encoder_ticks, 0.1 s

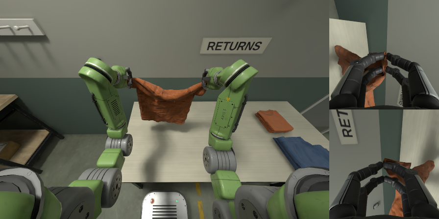R joints 3 -3 74 86 135 128 -47, 601 -219 561, 81 -2 -58, -58 1 -81, 0, tips 19 -8 144, 18 5 142, -18 4 142, -18 -5 142. L joints 0 26 31 113 116 154 -66, 611 195 561, 81 -1 -58, 58 -2 81, 0, tips 18 9 144, 18 -7 143, -18 -8 144, -18 9 144. Torso joints 843. Base. Head 0 49. Camera 112 0 887, 66 0 -75, 0 -100 0
2082,2012,2892,3027,3588,3508,1515,0,19,-8,144,18,5,142,-18,4,142,-18,-5,142,2050,2341,2398,3335,3366,3801,1299,0,18,9,144,18,-7,143,-18,-8,144,-18,9,144,843,0,0,2048,2047,2602

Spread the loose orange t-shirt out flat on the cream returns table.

2085,2012,2892,3028,3591,3508,1514,0,19,18,128,18,-28,119,-18,-28,119,-18,28,119,2047,2341,2399,3335,3363,3801,1300,0,19,-17,128,18,27,118,-18,29,118,-18,-28,118,843,0,-3,2048,2047,2603
